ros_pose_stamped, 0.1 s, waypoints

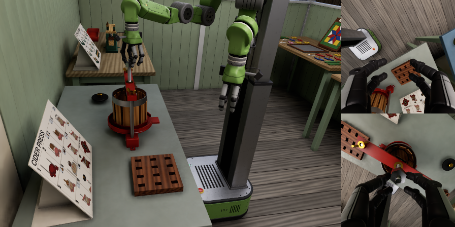R 568 107 371, 0 1 -100, 54 -84 -1, 29, tips 18 -22 147, 18 23 147, -18 20 146, -18 -21 146. L 260 534 356, 0 0 -100, 54 84 0, 49, tips 19 33 147, 18 -32 147, -18 -33 147, -18 33 147. Base. Camera 648 1308 765, -20 -85 -48, -98 20 6
right_pose: {position: {x: 0.5678, y: 0.1068, z: 0.3712}, orientation: {x: -0.960, y: -0.281, z: 0.001, w: 0.004}}
right_gripper: {position: 0.0289}
right_thumb: {thumb_x: 0.0180, thumb_y: -0.0216, thumb_z: 0.1470}
right_index: {index_x: 0.0184, index_y: 0.0233, index_z: 0.1469}
right_middle: {middle_x: -0.0184, middle_y: 0.0205, middle_z: 0.1462}
right_ring: {ring_x: -0.0184, ring_y: -0.0205, ring_z: 0.1463}
left_pose: {position: {x: 0.2595, y: 0.5342, z: 0.3555}, orientation: {x: 0.279, y: 0.960, z: 0.001, w: 0.002}}
left_gripper: {position: 0.0492}
left_thumb: {thumb_x: 0.0187, thumb_y: 0.0327, thumb_z: 0.1467}
left_index: {index_x: 0.0184, index_y: -0.0324, index_z: 0.1466}
left_middle: {middle_x: -0.0184, middle_y: -0.0327, middle_z: 0.1467}
left_ring: {ring_x: -0.0184, ring_y: 0.0333, ring_z: 0.1466}
base: {forward: 0.0000, left: 0.0000, turn_left: 0.000}

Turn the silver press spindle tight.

right_pose: {position: {x: 0.5681, y: 0.1065, z: 0.3713}, orientation: {x: -0.960, y: -0.280, z: 0.001, w: 0.004}}
right_gripper: {position: 0.0108}
right_thumb: {thumb_x: 0.0180, thumb_y: -0.0016, thumb_z: 0.1380}
right_index: {index_x: 0.0184, index_y: -0.0077, index_z: 0.1329}
right_middle: {middle_x: -0.0184, middle_y: -0.0055, middle_z: 0.1342}
right_ring: {ring_x: -0.0184, ring_y: 0.0055, ring_z: 0.1343}
left_pose: {position: {x: 0.2596, y: 0.5337, z: 0.3557}, orientation: {x: 0.280, y: 0.960, z: 0.000, w: 0.002}}
left_gripper: {position: 0.0497}
left_thumb: {thumb_x: 0.0187, thumb_y: 0.0329, thumb_z: 0.1468}
left_index: {index_x: 0.0184, index_y: -0.0332, index_z: 0.1465}
left_middle: {middle_x: -0.0184, middle_y: -0.0333, middle_z: 0.1469}
left_ring: {ring_x: -0.0184, ring_y: 0.0334, ring_z: 0.1466}
base: {forward: -0.0001, left: 0.0001, turn_left: 0.001}
